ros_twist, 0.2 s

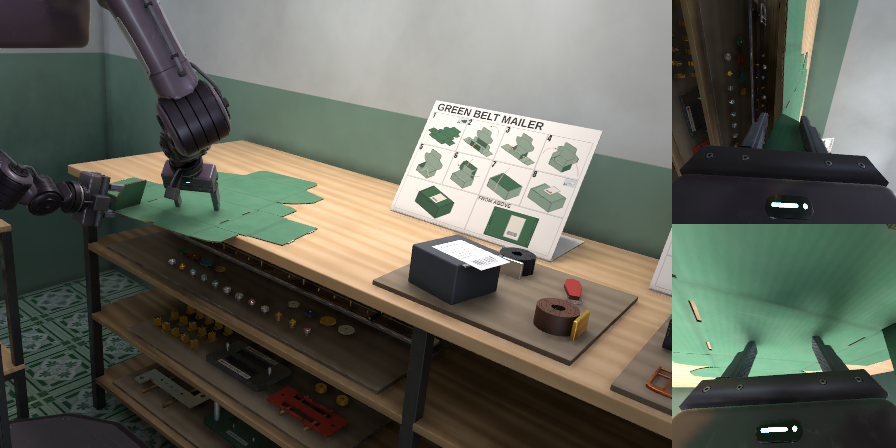R 419 -17 819, 47 34 -81, -59 81 0, 80. L 308 89 814, 97 2 -26, 26 0 97, 45. Base. Camera -455 -1149 1282, 73 60 -33, 65 -75 8

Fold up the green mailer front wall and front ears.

right_twist: {linear: {x: 0.000, y: 0.000, z: 0.000}, angular: {x: 0.00, y: 0.00, z: 0.00}}
right_gripper: {position: 0.080}
left_twist: {linear: {x: 0.005, y: -0.012, z: -0.004}, angular: {x: -0.01, y: 0.02, z: 0.01}}
left_gripper: {position: 0.005}
cmd_vel: {linear: {x: 0.000, y: 0.000}, angular: {z: 0.00}}
